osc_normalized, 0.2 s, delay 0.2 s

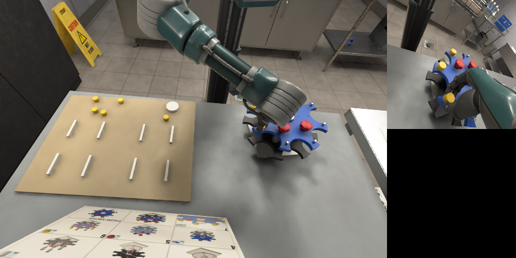R 497 -71 147, 1 1 -100, -73 69 0, 13, tips 15 32 124, 23 60 125, 6 61 125, -10 43 56, -22 42 51. Base. Camera 808 -357 611, -58 13 -81, 17 98 4

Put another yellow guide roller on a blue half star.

[0.001, -0.001, 0.038, 0.000, 0.000, 0.000, 0.62, -0.001, -0.013, 0.000, 0.002, 0.012, 0.000, 0.000, 0.011, 0.001, 0.000, 0.000, 0.000, 0.000, 0.000, 0.000, 0.000, 0.000, 0.000]
